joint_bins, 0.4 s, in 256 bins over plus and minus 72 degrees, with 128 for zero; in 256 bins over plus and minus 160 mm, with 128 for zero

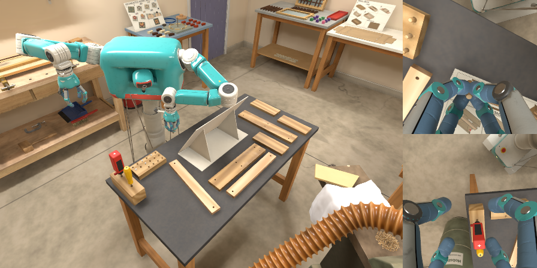R joints 108 60 -79 98 -65 95 151, 440 -198 415, 0 0 -100, 0 100 0, 58, tips 0 -36 123, 35 0 123, 0 35 123, -35 0 123. L joints 60 55 -72 138 -109 90 -56, 285 193 146, 1 1 -100, -86 -51 -1, 2, tips 0 7 122, 8 0 123, 0 -9 123, -8 0 123. Torso joints 495. Base. Camera 1349 425 1033, -76 -5 -65, -7 100 1

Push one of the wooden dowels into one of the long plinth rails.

128 128 128 128 128 128 128 117 128 128 128 128 128 128 128 128 128 128 128 128 128 128 128 128 128 128 128 0 128 128 128 129 127 128 127 129 128 128 127 128 128 138 121 153
